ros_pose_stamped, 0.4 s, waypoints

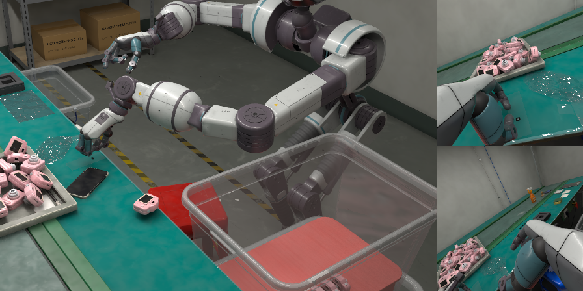R 694 -371 226, 69 47 -55, 57 -82 0, 46, tips 21 13 154, 22 103 155, 8 54 93. L 897 -176 32, 5 -16 -99, -98 -22 -1, 3, tips 24 -41 133, 27 -75 135, 9 -54 93. Camera 1595 1390 1114, -53 -67 -52, -80 59 5
right_pose: {position: {x: 0.6937, y: -0.3707, z: 0.2255}, orientation: {x: -0.841, y: -0.263, z: -0.452, w: 0.140}}
right_gripper: {position: 0.0458}
right_thumb: {thumb_x: 0.0214, thumb_y: 0.0126, thumb_z: 0.1535}
right_index: {index_x: 0.0215, index_y: 0.1032, index_z: 0.1546}
right_middle: {middle_x: 0.0084, middle_y: 0.0544, middle_z: 0.0927}
left_pose: {position: {x: 0.8966, y: -0.1764, z: 0.0320}, orientation: {x: 0.777, y: -0.624, z: 0.068, w: 0.047}}
left_gripper: {position: 0.0031}
left_thumb: {thumb_x: 0.0243, thumb_y: -0.0411, thumb_z: 0.1329}
left_index: {index_x: 0.0267, index_y: -0.0750, index_z: 0.1352}
left_middle: {middle_x: 0.0088, middle_y: -0.0543, middle_z: 0.0930}

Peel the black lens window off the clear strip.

right_pose: {position: {x: 0.6939, y: -0.3705, z: 0.2252}, orientation: {x: -0.841, y: -0.263, z: -0.452, w: 0.140}}
right_thumb: {thumb_x: 0.0208, thumb_y: 0.0123, thumb_z: 0.1535}
right_index: {index_x: 0.0216, index_y: 0.1036, index_z: 0.1546}
right_middle: {middle_x: 0.0084, middle_y: 0.0536, middle_z: 0.0928}
left_pose: {position: {x: 0.8971, y: -0.1898, z: -0.0034}, orientation: {x: 0.775, y: -0.627, z: 0.065, w: 0.051}}
left_gripper: {position: 0.0026}
left_thumb: {thumb_x: 0.0243, thumb_y: -0.0412, thumb_z: 0.1328}
left_index: {index_x: 0.0266, index_y: -0.0752, index_z: 0.1353}
left_middle: {middle_x: 0.0089, middle_y: -0.0543, middle_z: 0.0933}
